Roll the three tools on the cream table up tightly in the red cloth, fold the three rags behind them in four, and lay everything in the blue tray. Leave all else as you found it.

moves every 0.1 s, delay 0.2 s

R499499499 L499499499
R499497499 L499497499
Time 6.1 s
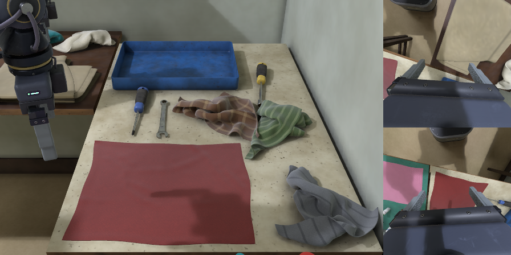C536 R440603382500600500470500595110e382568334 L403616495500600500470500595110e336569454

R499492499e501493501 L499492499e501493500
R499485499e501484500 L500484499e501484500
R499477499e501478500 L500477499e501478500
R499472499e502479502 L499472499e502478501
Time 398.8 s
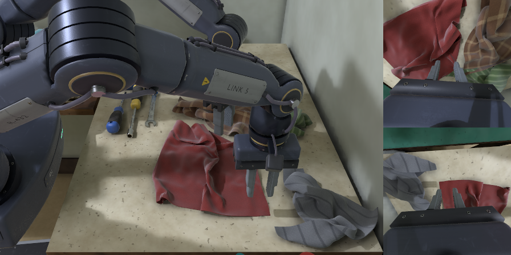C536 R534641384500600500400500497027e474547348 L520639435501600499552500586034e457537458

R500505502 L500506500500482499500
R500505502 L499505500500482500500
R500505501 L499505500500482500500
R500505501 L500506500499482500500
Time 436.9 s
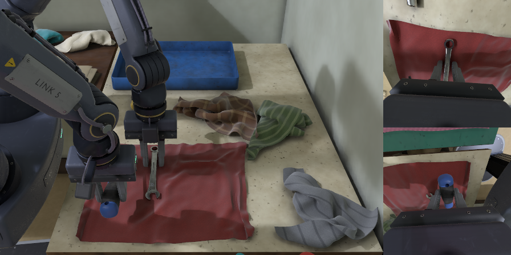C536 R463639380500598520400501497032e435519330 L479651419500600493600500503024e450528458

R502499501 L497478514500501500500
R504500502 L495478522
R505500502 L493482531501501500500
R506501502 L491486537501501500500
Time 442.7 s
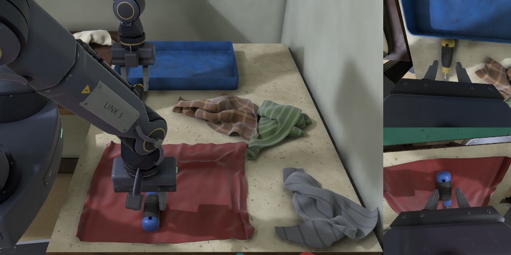C536 R480647383499598520400500498041e451528332 L462643489500600496600500499044e421518500

R496483495 L498505509501500500500
R494483493498500500500 L499506506
R492485490498501500500 L499507503
R492485489497501500500 L499508502
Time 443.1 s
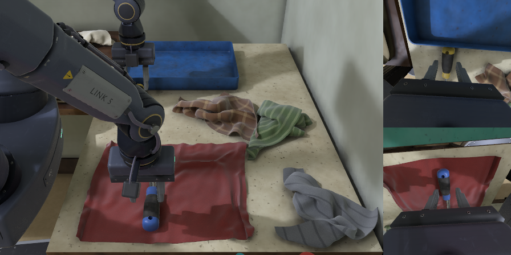C536 R478640381499598518400500498041e445524331 L461645493500600497600500499044e423519501

R491485488497501500500 L499508501
R491485489497501500500 L499508500
R491486489497501500500 L500507500
R493488491498501500500 L499506500
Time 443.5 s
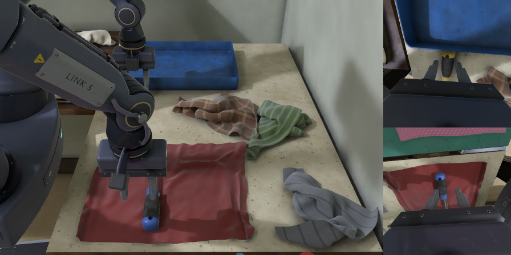C536 R475634377500599514400500499041e436519330 L461649493500600497600500499044e426521501

R494491492 L499505501
R496494495499500500500 L499503500
hold
R499498499
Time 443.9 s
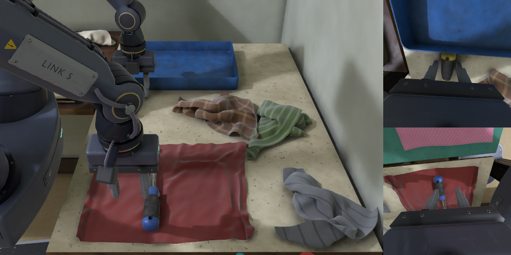C536 R473630374500599512400500500041e431517330 L461651493500600497600500499044e428522502

hold
hold
L499500500500500500492
hold
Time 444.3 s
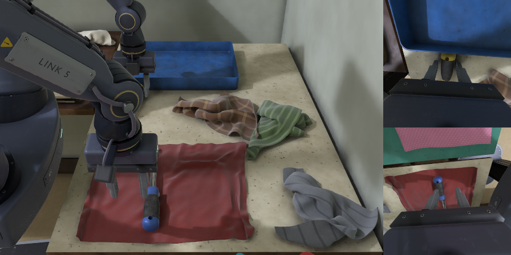C536 R473630374500599512400500500041e430516331 L461651493500600497600500499044e428522502

hold
hold
R499500500 L499499500500500500492
hold
hold
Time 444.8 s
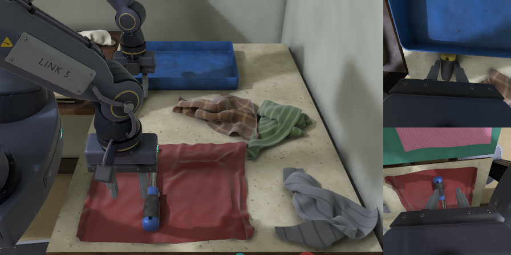C536 R473630374500599512400500500041e430516331 L461651493500600497600500499034e428522502

hold
L499499500500500499492
hold
hold
hold
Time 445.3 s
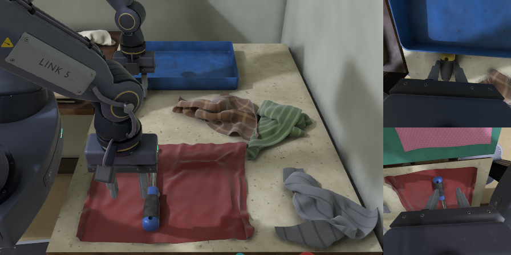C536 R473630374500599512400500500041e430516331 L461651493500600497600500499033e428522502

L500497499
L500493498
L500486497
L500481495
L501478492
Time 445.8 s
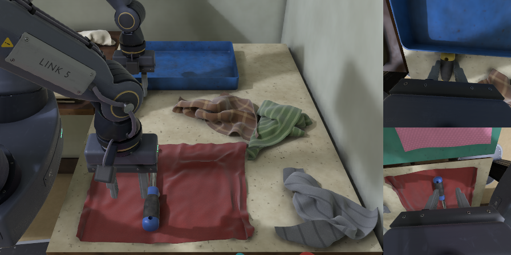C536 R473630374500599512400500500041e430516331 L461650493500600497600500499033e426520501

L504477487
L507481481500499501500
L510487475
L512492470
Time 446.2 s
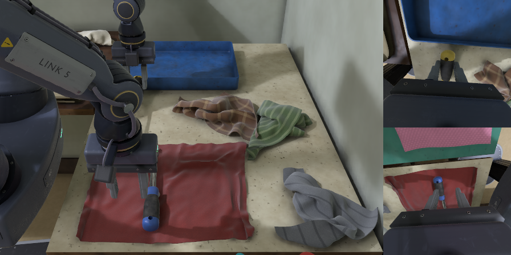C536 R473630374500599512400500500041e430516331 L463641489500600497600500499033e420517498

L513494466
L513494464
L514495464499500500500
L514495466
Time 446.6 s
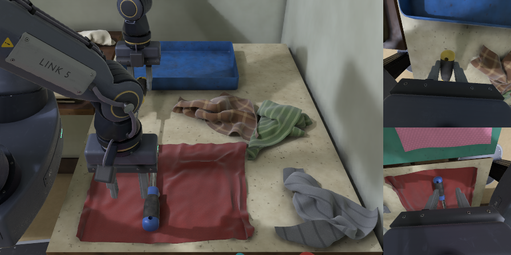C536 R473630374500599512400500500041e430516331 L468638477499600498600501500033e425516493

L513497467499499500500
L512498467
L512500467
L511502469
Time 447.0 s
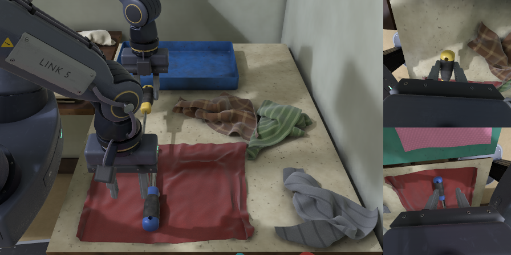C536 R473630374500599512400500500041e430516331 L474636463499600497600501501033e431517487

L511503471
L510503470499499499500
L511502469
L511502470
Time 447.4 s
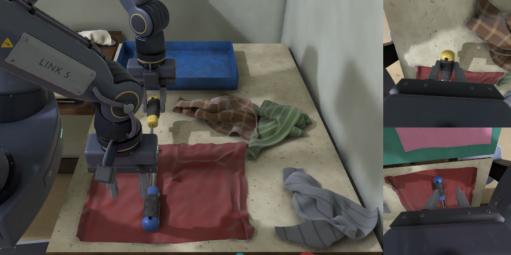C536 R473630373500599512400500500041e430516331 L479638450499600497600501501033e438520480

L511503470500500500500
L510505471500499500500
L508506472
L506508475
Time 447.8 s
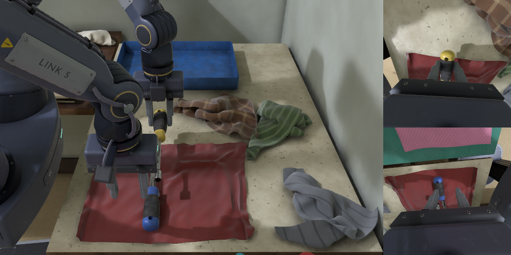C536 R473630373500599512400500500041e430516331 L483639437500600497600501502033e444523472

L504509479
L502508486
L501505491
L500502497
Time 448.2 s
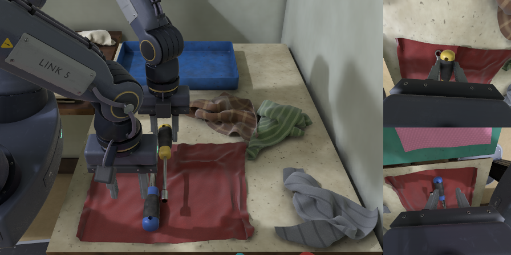C536 R473630373500599512400500500041e430516331 L486643427500600497600500503033e448526465

hold
hold
hold
hold
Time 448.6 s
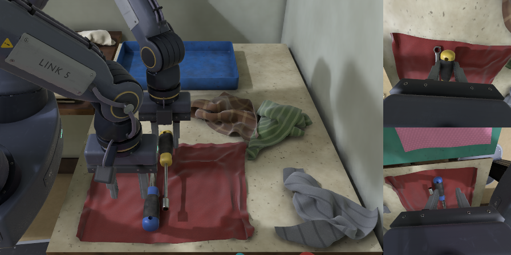C536 R473630373500599512400500500041e430516331 L486644426500600497600500503033e449527464

L499499501
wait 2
L499500501
L499501501
L498503501
L498505501
L498506501
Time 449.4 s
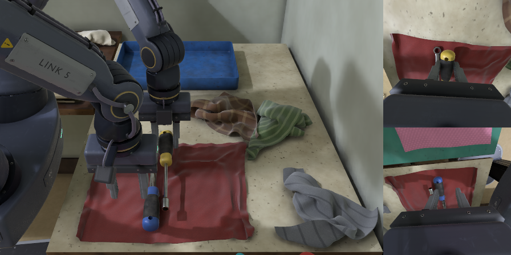C536 R473630373500599512400500500041e430516331 L486645426500600497600500503033e449527464

L498507501
L498506501499499500500
L498505501
L498503501
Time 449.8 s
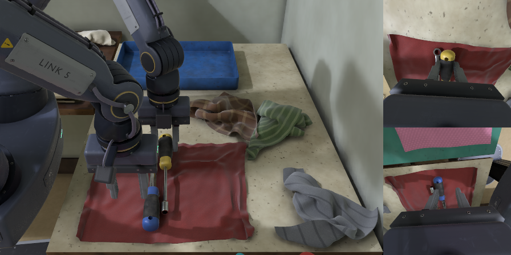C536 R473630373500599512400500500041e430516331 L485648426500600497600500503033e450528464

L498502501
hold
hold
hold
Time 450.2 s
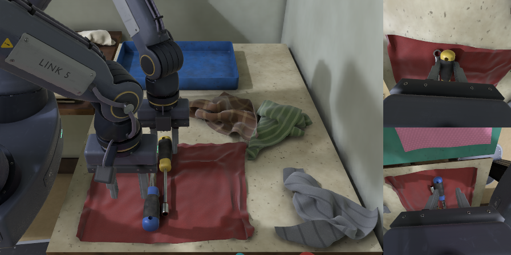C536 R473630373500599512400500500041e430516331 L485649427500600497600501504033e451529464

L499500500
L499501500500500499500
L499502500
L499502500
L499502500
L499502500
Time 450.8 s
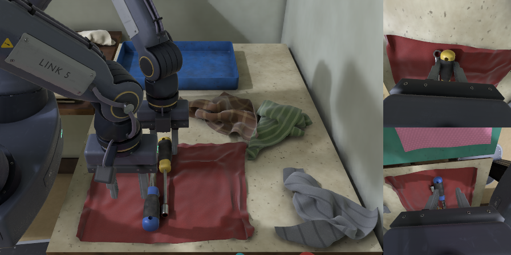C536 R473630373500599512400500500041e430516331 L485650427500600497600500503033e451529463

L499502500
hold
hold
hold
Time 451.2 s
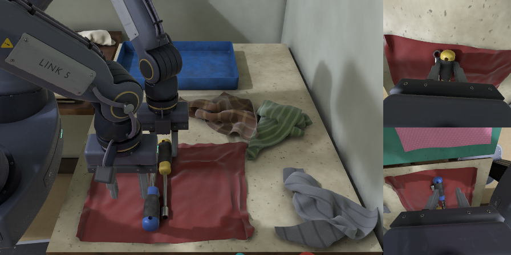C536 R473630373500599512400500500041e430516331 L485651426500600497600500504033e452530462

R499499501500500500492 L499499500500501500514
L499499500500501500506
hold
hold
R499499500500500500492
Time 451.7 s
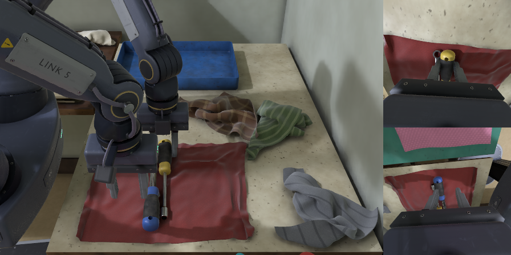C536 R473630374500599512400500500037e430516331 L485651426500600497600500503037e452530462

R499499500500500500493
hold
hold
hold
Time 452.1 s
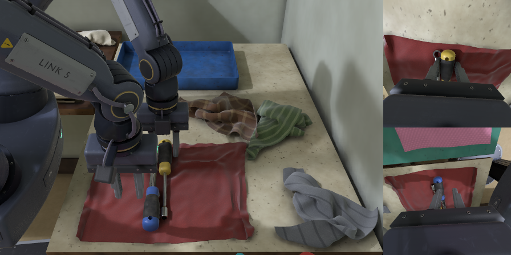C536 R473630373500599512400500500026e430516331 L485651426500600497600500503039e452530462

hold
L499498501
L499496501
L499493501
L499488500
R498500501 L498484500
R497501502499500499500 L495482499
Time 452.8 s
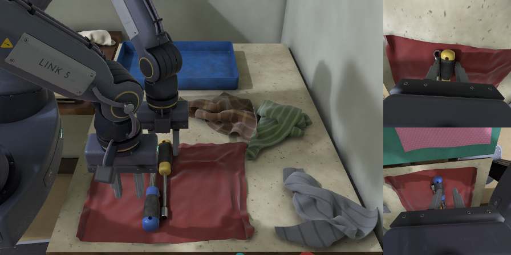C536 R473630373500599512400500500026e430516331 L485649427500600497600500503039e450528463

R493502503 L490483499
R489504505498500500500 L484485499500501500500
R485505507497500500500 L478487499500502500500
R483506508497500500500 L475488499
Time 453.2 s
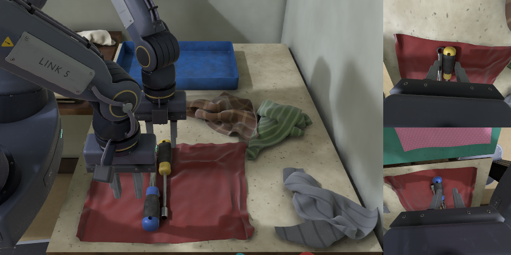C536 R471630374500599511400500500026e430516331 L483642426500600497600500503039e445524465

R481507508497501500500 L473489498501502500500
R481508508497501500500 L473492497501502500500
R483508509497500500500 L473496497
R483509508 L474499497500501500500
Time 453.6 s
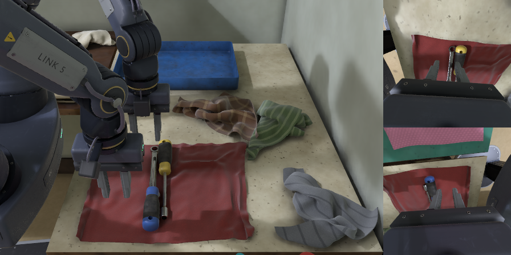C536 R465633377500600506400500501026e432516334 L472638425501600498600499500039e439519465

R484509507498500500500 L474503497501501500500e490494490
R484509507497500500500 L474505496e492495486
R486509507 L476506495501500500500e494497486
R487508507498500500500 L479507496501500500500
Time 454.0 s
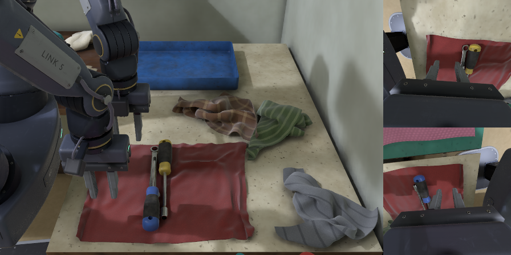C536 R458637380500600503400500501026e437516338 L462638424501600499600499498039e434516462

R490506505 L483506497
R493504503499500500500 L488503498501500500500
R495502502499500500500 L493501499
hold
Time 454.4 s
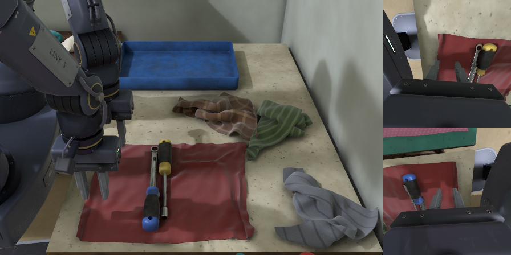C536 R454640383500600500400500501026e441517341 L454641422501600500600499499039e433515458

hold
hold
R499501500500500500503 L499501501500500500492
R499504499 L499504501
R497508498 L498508502
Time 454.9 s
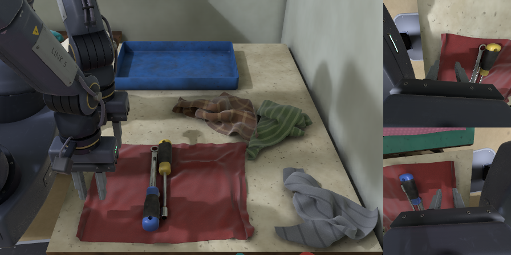C536 R453641383500600500400500501026e441517342 L453641422501600500600499498039e433515457

R496511498 L497511503500499501500
R496513497 L497513503500499501496
R496514497 L498514503
R496514498 L498514503
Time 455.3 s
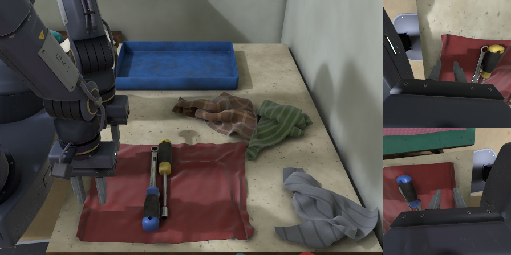C536 R452645382500600500400500501029e445519344 L453645423500600500600500499027e435517455

R497512499 L498512502
R499510500 L499510501
R499508500 L499508500
R499506500 L499506500
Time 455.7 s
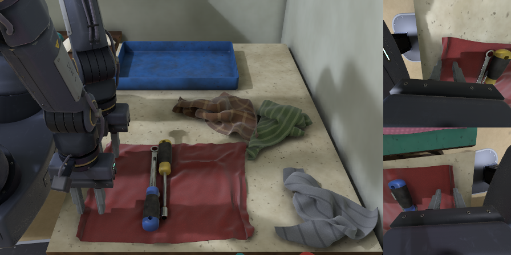C536 R451651381500600500400500501029e451522348 L452651424499600501600501499027e439520451

R499503500
L499501500
hold
hold
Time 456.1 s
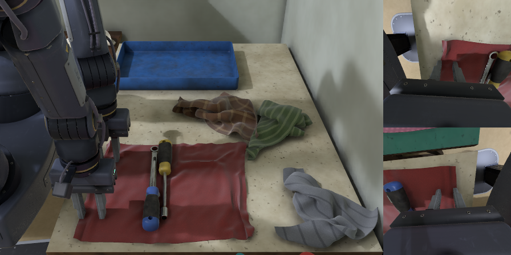C536 R451652381500600500400500501029e453523349 L452652424499600501600501499027e439521449

hold
R499500500 L500500501
R499501500 L500501501
R499502501 L499502501
R499502501 L499502500
R499502500 L499502500
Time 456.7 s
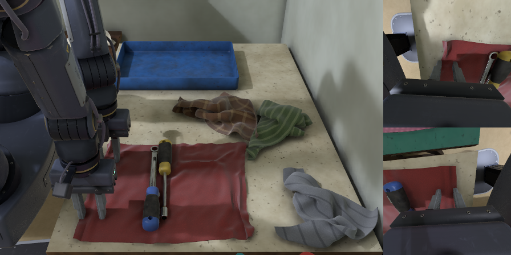C536 R451653381500600500400500501029e453523349 L452653424499600500600501499027e440521449

hold
hold
hold
R500501500
hold
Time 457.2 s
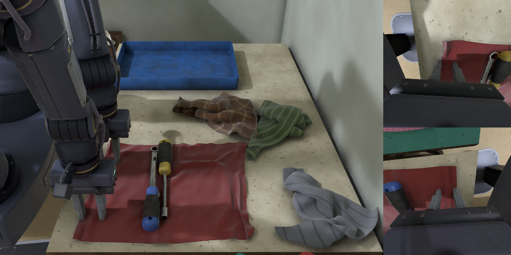C536 R451653381500600500400500501029e454523350 L452653424499600501600501499027e440521449

hold
R500501500500500500493 L500502501499500499493
R502501500 L502501501
R505501500 L504501500500500500500
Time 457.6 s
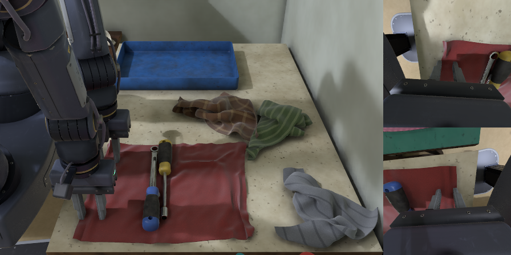C536 R451653381500600500400500501029e454523349 L452653424500600500600500499027e440521449

R507501500500500499504 L506502500500500500504
R508501500 L506502500500500500504
R505501500500500499493 L503501501500500499504
hold
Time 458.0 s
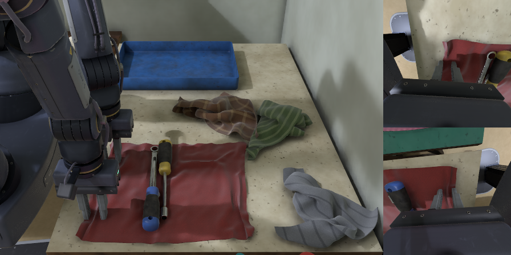C536 R453653381500600500400500501023e454523349 L454653424499600500600501499020e441522451

L500502500
R500500500500500500504 L500502500500500500504
R500501500500500500504 L500502500500500500504
R500501500500500500494 L499501501500500500504
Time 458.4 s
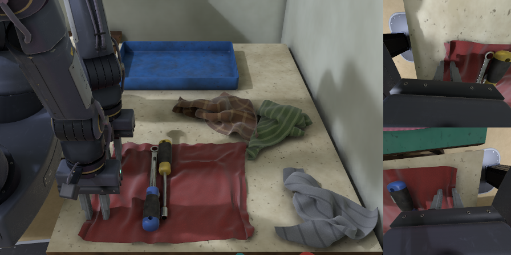C536 R454653381500600500400500501016e454523348 L455653424500600500600500499010e441522450

L499501501500500500504
L499502500500500500504
R500501500500500499497 L499502500500500500504
L498501500500500500504
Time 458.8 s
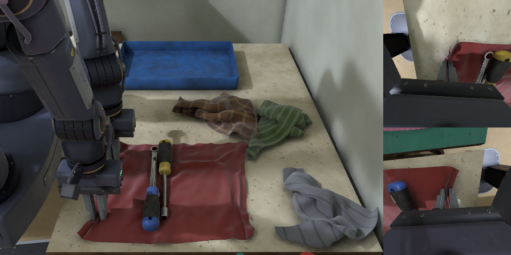C536 R454653381500600500400500501010e454524348 L455653424500600500600500499002e441522451

R500501500500500500497
hold
hold
L499502501
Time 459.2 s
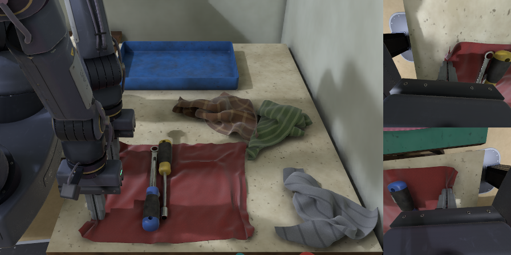C536 R454653381500600500400500501002e454524348 L455653424500600500600500499002e441522451

hold
R499501500500500500504
hold
R499499500500500499500 L499500500
R500497500 L500498500500500499500
R501493501500500498500 L501494500500500498500
R503487501500500498500 L502489500500500498500
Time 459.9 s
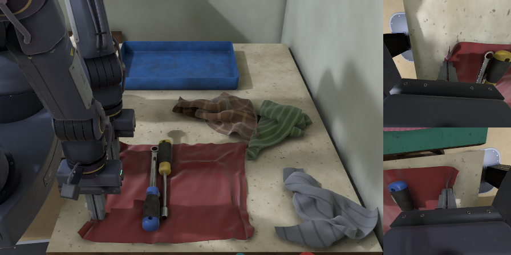C536 R454653381500600500400500501002e453523348 L455653424500600500600500499002e441522451

R504483501500500498500 L503485500500500497500
R506480501500500497500 L505482500500500497500
R507480500 L507482500
R508481501500500498500 L508483500500500499500
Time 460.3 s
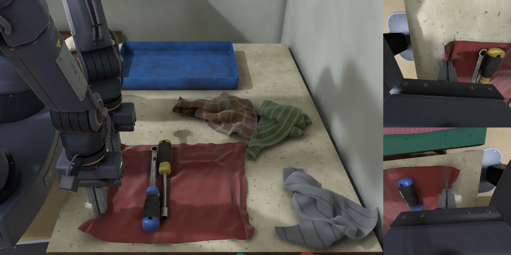C536 R456647381504600500400504501002e446519345 L457647423504600500600496499002e437518453

R510484501 L508486500500500499500
R510485500 L509486500
R511486500 L510487501
R511487500500500501500 L511487501
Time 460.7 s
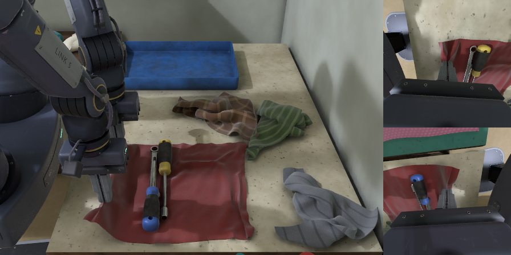C536 R460639381505600500400505501002e439516341 L461641423505600500600495499002e434516458

R514488500 L513489500500500502500
R515489501500500502500 L515490500500500503500
R517491501500500504500 L517492500500500504500
R519492500500500505500 L519492501500500504500
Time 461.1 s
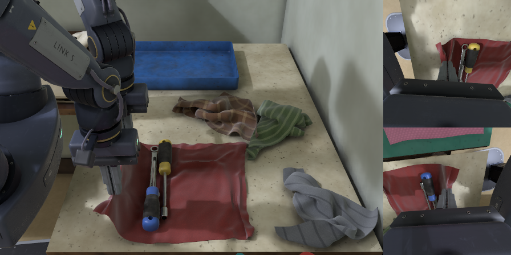C536 R466634381503600500400503501002e437516339 L466636423502600500600498499002e435516462

R519493500500500505500 L520493500500500504500
R519494500500500505500 L520495500500500505500
R517497500499500506500 L519498500500500507500
R517499500499500508500 L519500501500500509500
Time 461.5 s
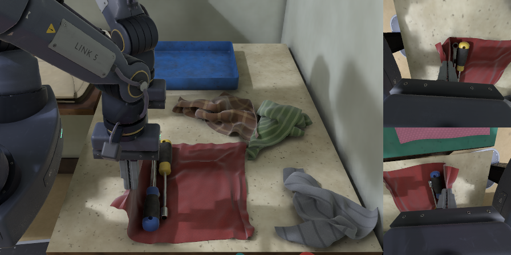C536 R474632381496600501400496501002e441519337 L475633423496600500600504499002e440519465

R517502501500500510500 L519503501500500510500
R516504501500500511500 L518505500500500510500
R515505500500500511500 L518506500500499511500
R514505500500500511500 L517507501500500511500
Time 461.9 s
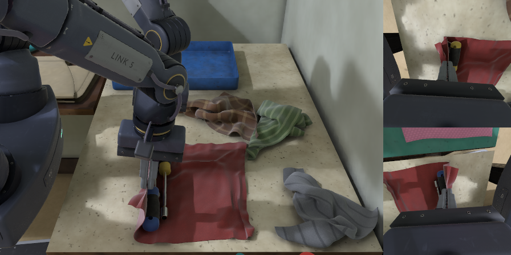C536 R481632381482598500402482501002e450525337 L483634423482598500598518499002e449527465

R512506500500500511500 L514507500500500511500
R511508500500500512500 L511507500500500512500
R509509500500500512500 L508507500500500512500
R508510501500500512500 L507508501500500512500
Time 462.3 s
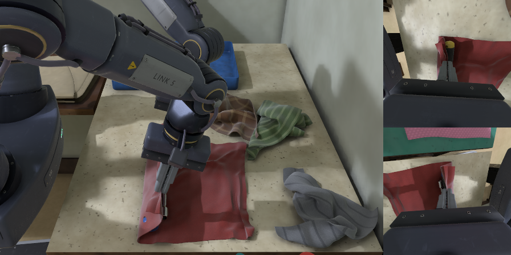C536 R487635381467594500406467501002e460533338 L489637423466594501594534500002e458537463

R507510501500500511500 L506509500500500511500
R506511501500500511500 L505509501500500511500
R505513500500500510500 L504510501500500510500
R504514500499500510500 L502510500500500510500
